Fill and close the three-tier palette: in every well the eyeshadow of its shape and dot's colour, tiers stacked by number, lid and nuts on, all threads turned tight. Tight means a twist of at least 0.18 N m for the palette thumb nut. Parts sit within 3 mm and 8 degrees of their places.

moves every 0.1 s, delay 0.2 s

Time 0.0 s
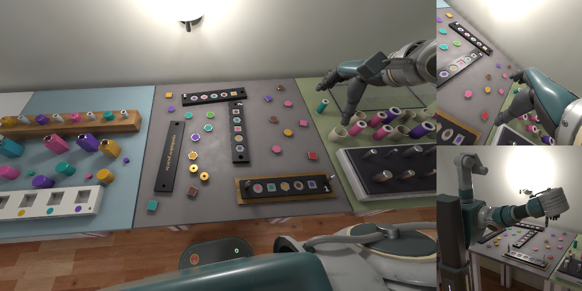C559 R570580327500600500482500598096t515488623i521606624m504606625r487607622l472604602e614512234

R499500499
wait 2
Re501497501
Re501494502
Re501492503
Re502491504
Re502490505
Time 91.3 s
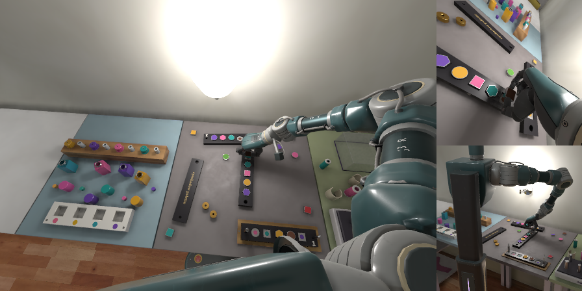C559 R533678344498600500401498513012t517529606i518565608m506545563r490543556l478542551e590566305

Re500503499
hold
hold
hold
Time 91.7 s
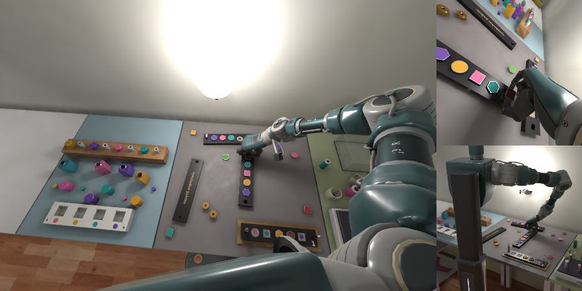C559 R533680345499600501401499513012t517529606i518565608m506545563r490543556l478542551e589569305

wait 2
R499501499
R499504499
R499506499
R500506499500501500500t500504498i500495498
R500505499t500502499i500498499
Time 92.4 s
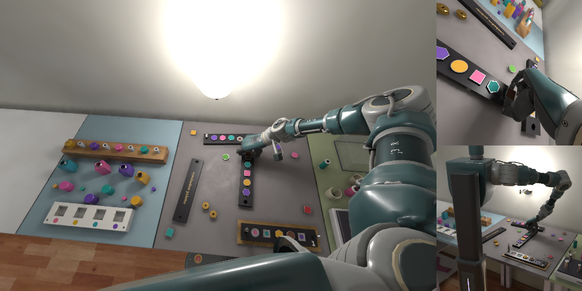C559 R533681345499600501401499513012t517529606i518565608m506545563r490543556l478542551e589570305

R499503499t500499500i500501500
hold
R499500499t500497500i500502500
Rt500497501i500503500
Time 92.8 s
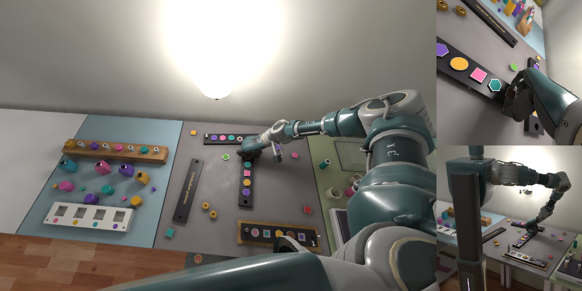C559 R533684345499600501401499514013t517528606i518566608m506545563r490543556l478542551e588572305

Rt499494501i499506500m500499502r500499501l500499501
Rt499495500m500499505r500497503
Rm500500506r500498506l501498505
Rt500499499m500500506r500499504l501499504
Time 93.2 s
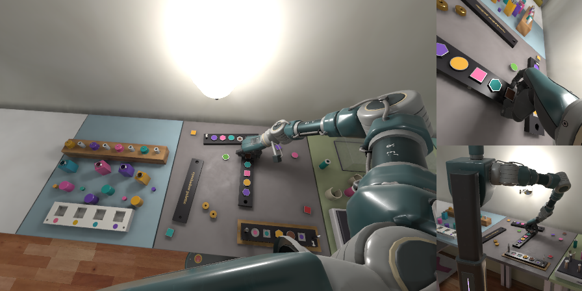C559 R533684345499600501401499514020t517523607i517571608m506545564r490542556l478542551e588572305

Rm500500506r500500503l501499506
Rm500499505r500500502
Rr500500502l500499504
Rm500499502r500500502l500500502
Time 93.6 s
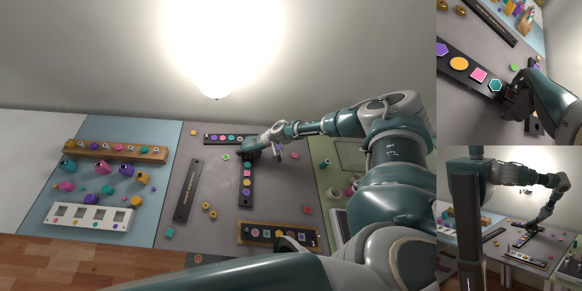C559 R533684345499600501401499514022t517521606i517573608m506545570r490540561l478540556e588572305

Rr500500502l500500501
R499498499r500500502
R500492499r500500502
R503486499500503500500
R517483500500511500500
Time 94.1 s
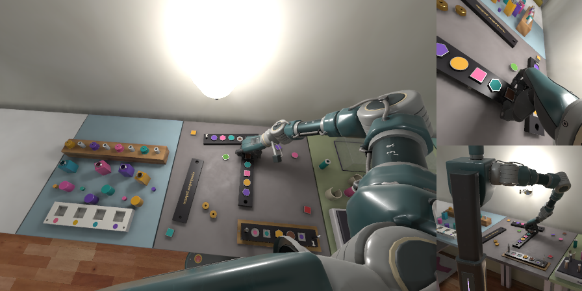C559 R533684345499600501401499514022t517521606i517573608m506543574r490540564l478539559e588572305

R532484500500519500500
R545490501500528500500
R551495501500534500500
R553498502500537500500
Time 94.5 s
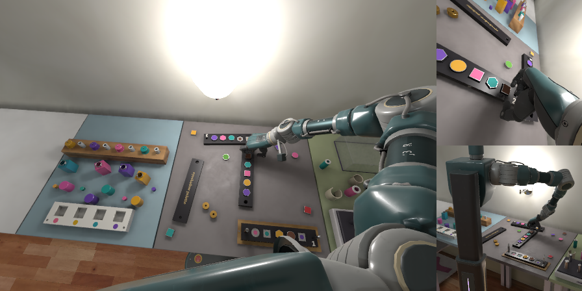C559 R540678345499600501404499527022t517521606i517573608m506543574r490540566l478539559e595566301

R553499502500537500500
R553500501500537499500
R553500502500537499500
R551501502500537500500
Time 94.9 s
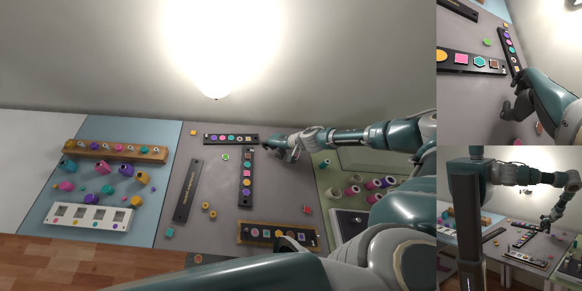C559 R564677347499600500434499575022t517521606i517573608m506543574r490540566l478539559e609564286

R548504502501536500500
R535509500501531499500
R520513499500525499500
R507511500500515499500
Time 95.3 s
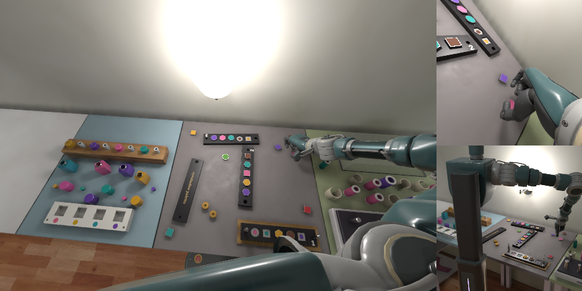C559 R585678348499600501480499598022t517521606i517573608m506543574r490540566l478539559e613567277

R501507500500507499500
hold
hold
hold
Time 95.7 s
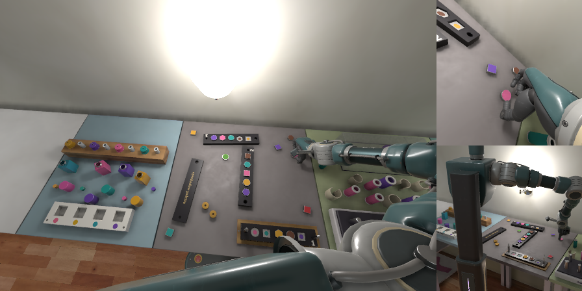C559 R589683348500600500499500600022t517521606i517573608m506543574r490540566l478539559e612570278

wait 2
R499501500
R499504501
R499508501
R499511501t500503500i500497500e495509505
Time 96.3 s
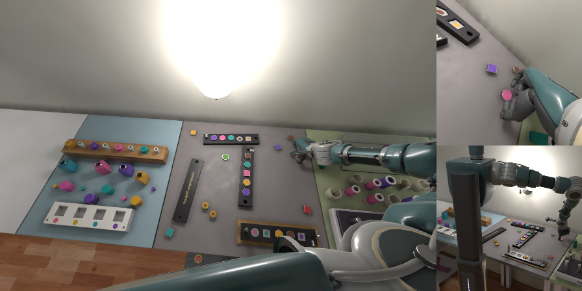C559 R589683348500600501499499600022t517521606i517573608m506543574r490540566l478539559e612570278

R499510500t501508500i501492500e495508505
R499506499t501509500e497506503
R500502499t500502499i500498499m500500499r500500499e499504499
Rt500502499i501498498m500500497r500500497l501500498e499503500
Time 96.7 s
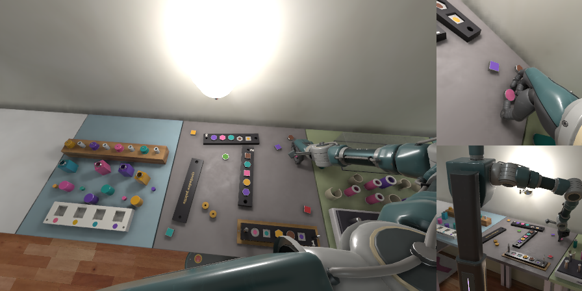C559 R588687349500600500499500600015t517526606i517568608m506543574r490540566l478539559e610573280

Rt500504498i501496497
Rt500504499m500500497r500500497l501500497
Rt500505499i500495499m500500497r500500497
Rm500500497l500500498
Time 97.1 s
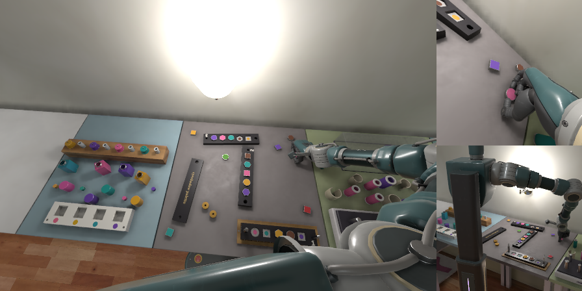C559 R589688349500600501499499600013t517527606i518567607m506543572r490540563l479540557e610574280

R499498499i501494499m500500497r500500497l500500498
R499492499t501506498m500500497l500501498
R498484498i501494498m500500497r500501497l500501498
R494474491
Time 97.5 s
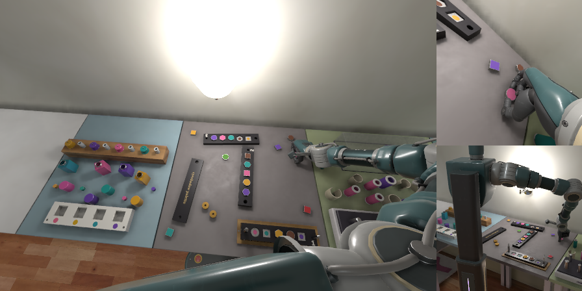C559 R589687349500600500499500600013t517527606i517567608m506543568r490540560l479540555e611573280

R488469481m500500497r500501498l500501498
R479475468
R473486458500501500500
R469495454500502500500m500501499r499501499l500501499
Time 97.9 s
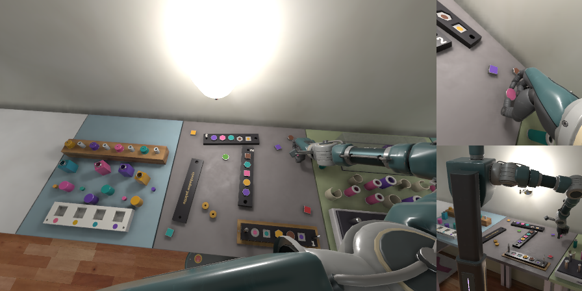C559 R585677344500600501499499600013t517527606i517567608m506543565r490541557l478541552e615566273

R468498453e504499491
R468500453500502501500e502501495
R468499453m500501499r500502499e500504497
R469500453500502500500
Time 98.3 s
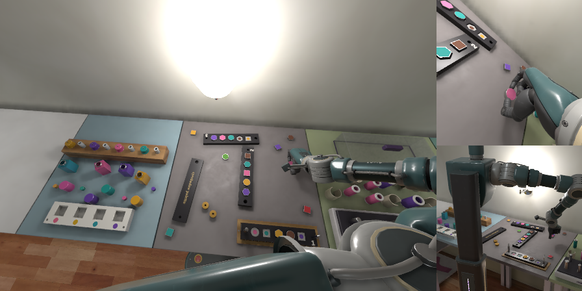C559 R573675326500600501501499600013t517527606i517567608m506544563r490542556l478542551e617565269

R468500453
R468500453499502500500
R468499453
R469500453500502500500e491521509
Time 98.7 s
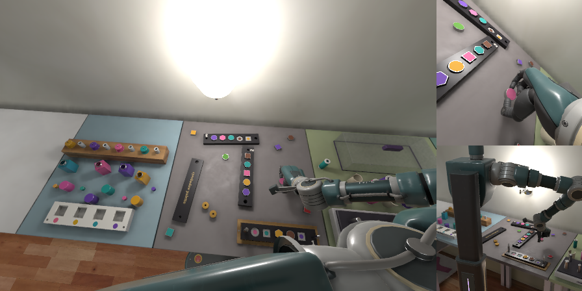C559 R561675307500600501504499600014t517527606i517567608m506545562r490543556l478542551e616570270

R468500453e487527511
R468500453500502500500e484532510
R469500453e482536507
R469502454e478540505
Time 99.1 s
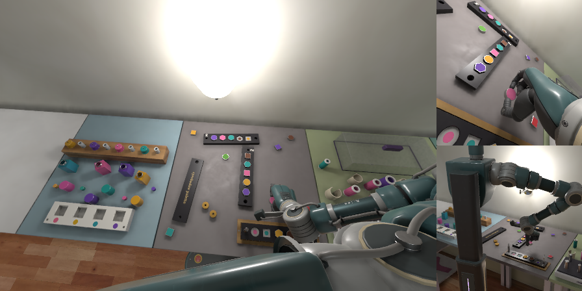C559 R548675288500600501506499600014t517527606i517567608m506545562r490543556l478542551e611581274

R471505457500501500500e476542501
R478510468e478535498
R486514479
R494512491
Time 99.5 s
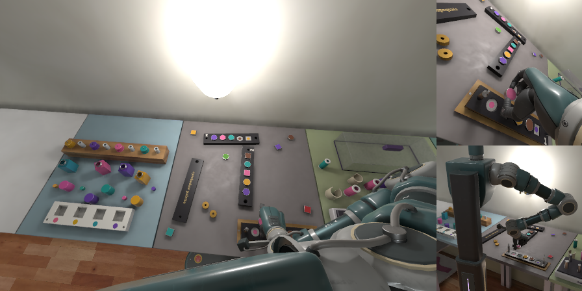C559 R536676270500600501509499600014t517527606i517567608m506545562r490543556l478542551e602597275

R498508497
hold
hold
hold
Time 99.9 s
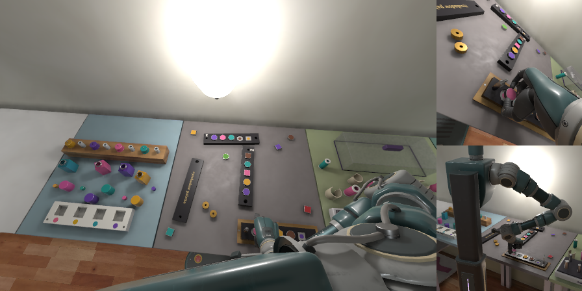C559 R534681267500600501509499600014t517527606i517567608m506545562r490543556l478542551e600601274

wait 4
R498502499
R497505499
R497507499
R498506499t500505498i500495498
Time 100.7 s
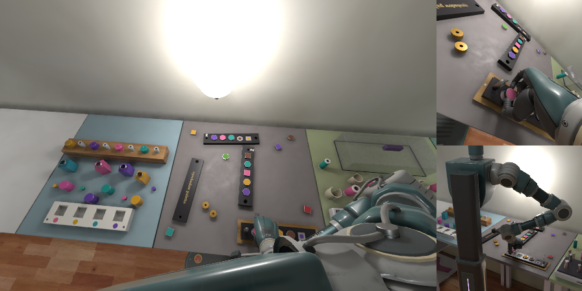C559 R534681267500600501509499600014t517527606i517567608m506545562r490543556l478542551e599601274

R499505499t500502500i500498500
R500504499t500499500i500501500
R499503499t500498500
Rt500498500i500502500
